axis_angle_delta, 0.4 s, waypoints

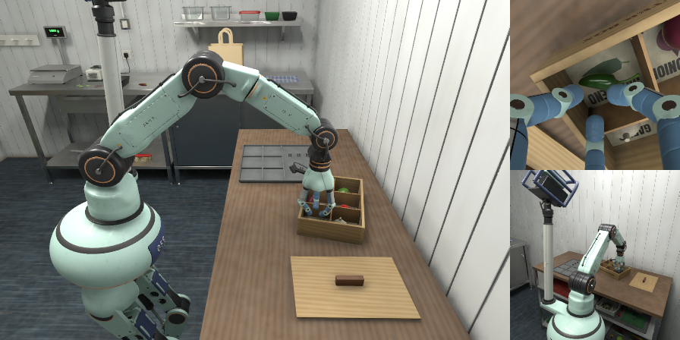R 584 8 77, 0 -1 -100, 94 34 0, 26, tips 0 -21 146, 18 11 146, -19 11 146. Base. Camera 410 -804 673, -1 87 -49, 100 1 -1

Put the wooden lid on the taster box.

position: 0.3 -1.5 1.7; rotation: 0.00 0.00 1.00 4.9; gripper: 5.6; thumb: 0.0 -1.6 0.0; index: 1.3 0.7 0.0; middle: -1.2 0.7 0.0
base: 0.0 0.0 0.0
